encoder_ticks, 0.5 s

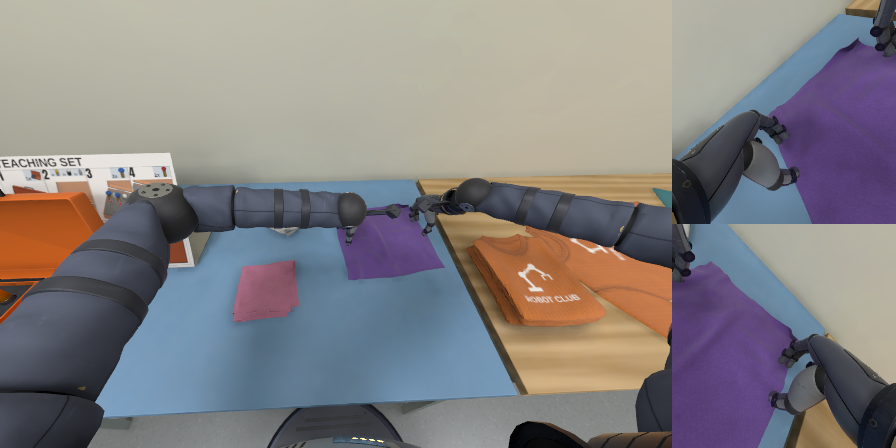R joints 90 59 -106 99 61 -44 44, 596 -287 35, 1 0 -100, 98 19 1, 45, tips 15 17 124, 24 76 125, 7 77 125, -10 40 66, -21 39 60. L joints 86 8 -101 88 47 -76 91, 572 -60 34, 2 0 -100, -100 -1 -2, 45, tips 15 -17 124, 24 -77 126, 6 -77 126, -10 -40 66, -21 -39 60. Torso joints 619. Base. Head -3 46. Camera 131 -4 532, 70 -4 -72, -5 -100 0
3072,2722,843,3178,2748,1550,2544,45,15,17,124,24,76,125,7,77,125,-10,40,66,-21,39,60,3027,2135,894,3052,2585,1186,3086,45,15,-17,124,24,-77,126,6,-77,126,-10,-40,66,-21,-39,60,619,0,0,2048,2015,2570

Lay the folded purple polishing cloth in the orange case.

3043,2713,838,3161,2726,1579,2550,45,15,17,124,23,77,125,7,77,125,-10,40,66,-21,39,60,3010,2128,872,3035,2569,1207,3100,45,15,-16,124,24,-77,126,6,-77,126,-10,-40,66,-21,-39,60,619,0,0,2048,2015,2570
